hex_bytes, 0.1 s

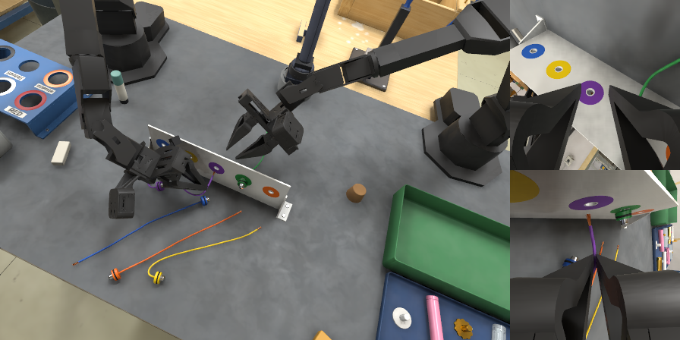R -33 510 278, 77 62 -10, 57 -76 -33, 2. L 29 491 357, -66 66 -35, 75 59 -31, 26. Camera 565, 12 84 54, 99 -14 0

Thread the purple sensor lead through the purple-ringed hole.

8108077FC800800800FFF8008008008008008009A4
